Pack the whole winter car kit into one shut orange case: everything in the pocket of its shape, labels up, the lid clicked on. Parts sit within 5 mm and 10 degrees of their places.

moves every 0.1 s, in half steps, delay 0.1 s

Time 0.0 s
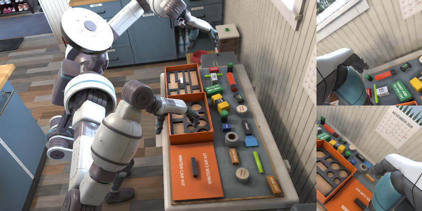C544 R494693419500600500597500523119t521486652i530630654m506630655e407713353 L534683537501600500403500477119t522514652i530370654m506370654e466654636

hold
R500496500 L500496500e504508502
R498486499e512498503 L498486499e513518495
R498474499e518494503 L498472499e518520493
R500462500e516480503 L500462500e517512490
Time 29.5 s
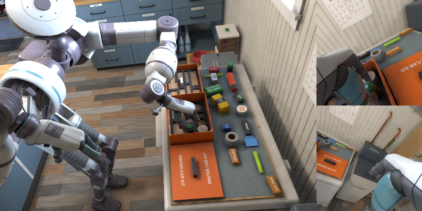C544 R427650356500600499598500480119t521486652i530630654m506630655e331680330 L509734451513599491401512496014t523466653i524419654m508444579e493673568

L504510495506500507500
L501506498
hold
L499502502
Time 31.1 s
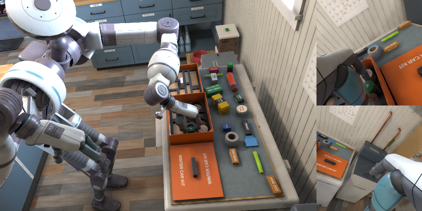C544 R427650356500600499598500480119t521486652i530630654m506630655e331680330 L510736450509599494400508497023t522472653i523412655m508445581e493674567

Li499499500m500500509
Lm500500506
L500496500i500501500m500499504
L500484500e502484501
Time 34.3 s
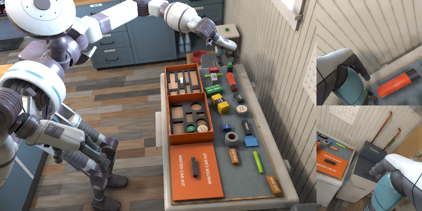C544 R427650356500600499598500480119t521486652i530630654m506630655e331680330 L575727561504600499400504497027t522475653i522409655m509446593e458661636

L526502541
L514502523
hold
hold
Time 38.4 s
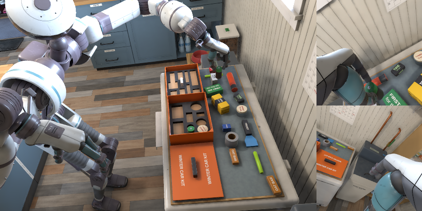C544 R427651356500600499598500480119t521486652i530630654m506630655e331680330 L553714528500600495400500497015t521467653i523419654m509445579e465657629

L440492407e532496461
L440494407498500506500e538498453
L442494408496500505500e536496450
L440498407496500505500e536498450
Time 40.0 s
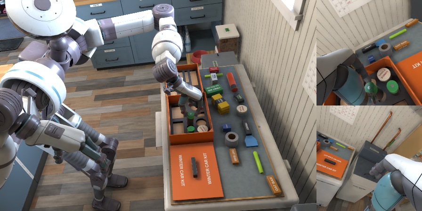C544 R427650356500600499598500480119t521486652i530630654m506630655e331680330 L512727464491599487400491497015t521467653i523419654m509445579e489664586

hold
hold
hold
L503512499499502502500
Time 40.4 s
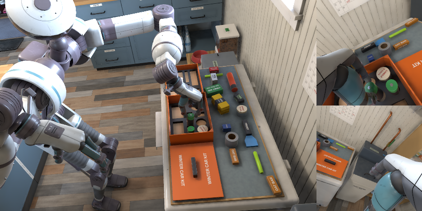C544 R427650356500600499598500480119t521486652i530630654m506630655e331680330 L512727464492599487400491497015t521467653i523419654m509445579e489664587

L503524499500502504500
L501524498
L501512498
L502502501
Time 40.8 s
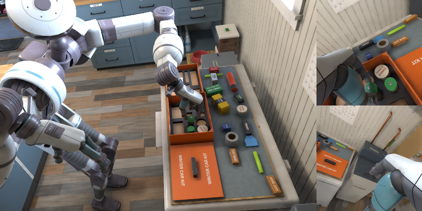C544 R427650356500600499598500480119t521486652i530630654m506630655e331680330 L512731464489599487401489498015t521467653i523419654m509445579e489667586

L503500503
L498500499506500492500
L492504492513500486500
L487508486518500484500
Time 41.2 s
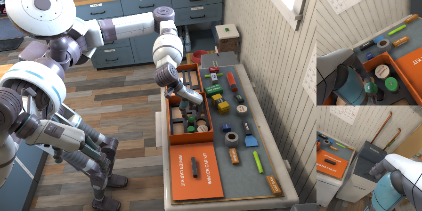C544 R427650357500600499598500480119t521486652i530630654m506630655e331680330 L512732464494599491400494498015t521467653i523419654m509445579e490666584

L485514485518500484500e515486445
L491512492511500489500
L497508497504500495500
L500504500
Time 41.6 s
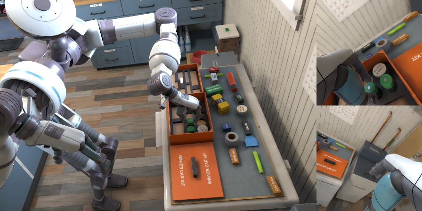C544 R427651356500600500598500480119t521486652i530630654m506630655e331680330 L511734462502600500400502497015t521467653i523419654m509445579e492665576

hold
hold
hold
L500500500t502491498i501507498m500499500
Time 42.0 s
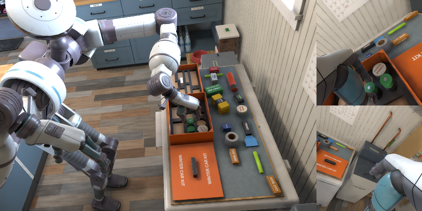C544 R427650356500600499598500480119t521486652i530630654m506630655e331680330 L511734462502600500400502498015t521467653i523419654m509445579e492665576

Lt500497499i500502499m500499500
Lt500501500i500499500m500501500
Lm500501500
Lt500501500
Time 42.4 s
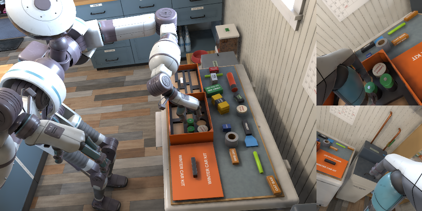C544 R427650356500600499598500480119t521486652i530630654m506630655e331680330 L511734462502600499400502498017t522468653i523417654m509445579e492665576

Lt500501500i500499500
Lt500503500i500497500
Lt500507500i499493500m500500504
Lt500505500m500500507
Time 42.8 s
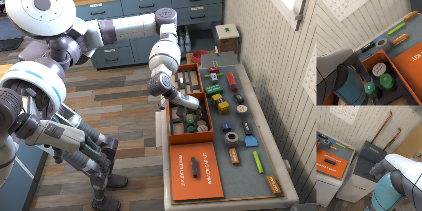C544 R427650356500600499598500480119t521486652i530630654m506630655e331680330 L511734462502600499400502498021t521471653i523414655m509445580e492665576

Lm500499509
Lm500500508
Lm500500507
L500498500m500500503
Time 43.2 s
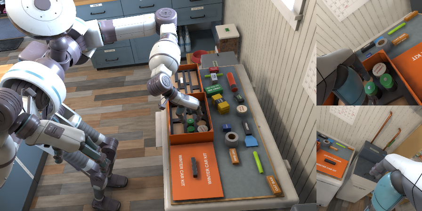C544 R427650356500600499598500480119t521486652i530630654m506630655e331680330 L511734462502600499400502498026t521474653i522410655m509446590e492665576

L500484500m500500502
L500468500m500500501
L499452502m500500502
L501442507e499464508
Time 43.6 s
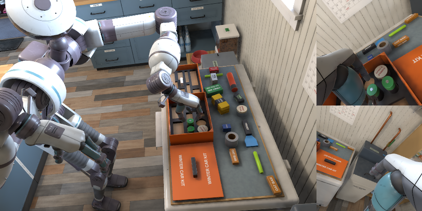C544 R427650356500600499598500480119t521486652i530630654m506630655e331680330 L511729462502600499400502497026t521474653i522410655m509446592e492662577

L511444524
L522456544
L534474569
L541486583e473488584
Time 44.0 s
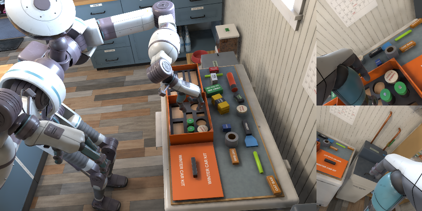C544 R427651356500600500598500480119t521486652i530630654m506630655e331680330 L515719471502600499400502497026t521474653i522410655m509446593e489657586

L543498592500498500500e468492586
L545506593e464498585
L545512593e460504583
L545516593e457506580
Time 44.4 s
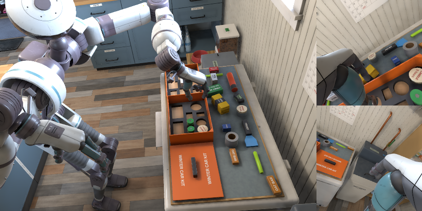C544 R427650356500600500598499480119t521486652i530630654m506630655e331680330 L524720491502600499400502497026t521474653i522410655m509445593e481656605

L545518593e455508579
L547518594501498498500e455508574
L545518593e454510567
L546514591e454506563
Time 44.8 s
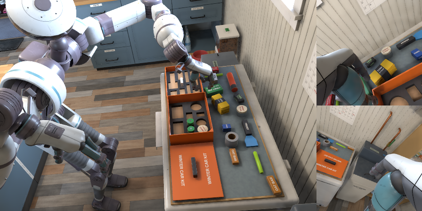C544 R427650356500600500598499480119t521486652i530630654m506630655e331680330 L534723511503600500400503496026t521474653i522410655m509445593e472658620

L544518591e453506560
L543522592e455508555
L544516591e457502549
L543520588e460506544
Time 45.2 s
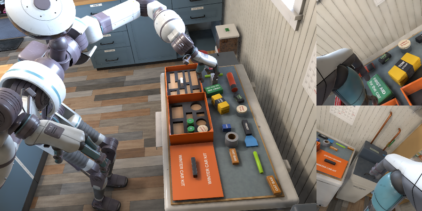C544 R427651356500600500598500480119t521486652i530630654m506630655e331680330 L543727530503600500400503496026t521474653i522410655m509445593e462659632

L540514580e462506538
L536512570499498497500e470500529
L526514557e475502524
L521508544
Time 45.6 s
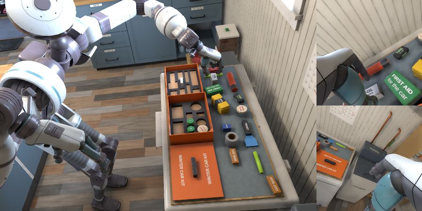C544 R427651356500600500598500480119t521486652i530630654m506630655e331680330 L550731545504600499400504495026t521474653i522410655m509445593e455660639

L512502523
L503504508
hold
hold
L500516500
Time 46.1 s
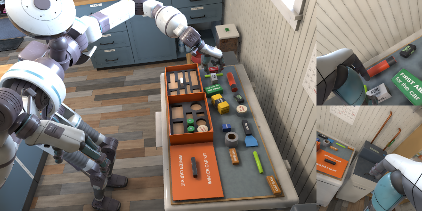C544 R427650356500600499598500480119t521486652i530630654m506630655e331679330 L552731548504600499400504495026t521474653i522410655m509445593e454660640

L500532500
L500540500
L502534501500502500500
L500530500
